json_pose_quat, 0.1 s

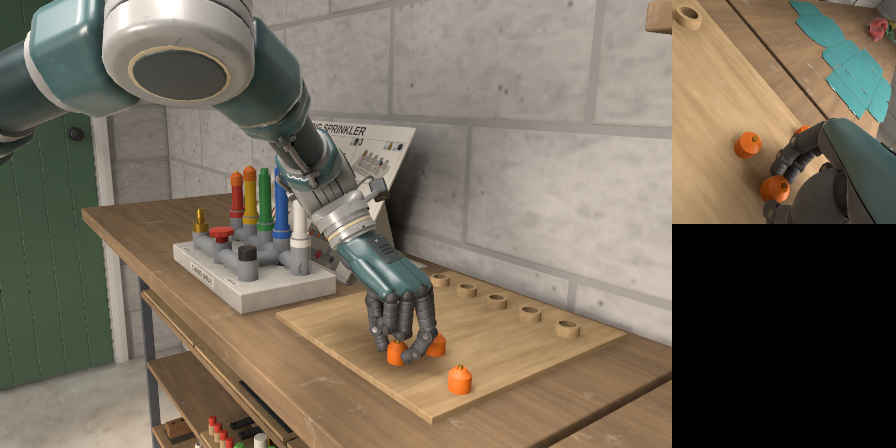R 1 -652 30, 0 0 -100, -82 -57 0, 22, tips 15 27 125, 24 64 126, 7 64 125, -10 40 66, -22 39 59. Base. Camera -563 -398 322, 93 -29 -23, -30 -95 0
{"arm": {"position": [0.001, -0.652, 0.030], "rotation": [0.001, 0.887, -0.462, 0.000], "gripper": 0.022, "thumb": [0.015, 0.027, 0.125], "index": [0.024, 0.064, 0.126], "middle": [0.007, 0.064, 0.125], "ring": [-0.010, 0.040, 0.066], "little": [-0.022, 0.039, 0.059]}, "base": [0.000, 0.000, 0.000]}

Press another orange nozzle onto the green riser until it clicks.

{"arm": {"gripper": 0.017, "thumb": [0.015, 0.030, 0.125], "index": [0.024, 0.062, 0.125], "middle": [0.006, 0.062, 0.125], "little": [-0.021, 0.039, 0.059]}}
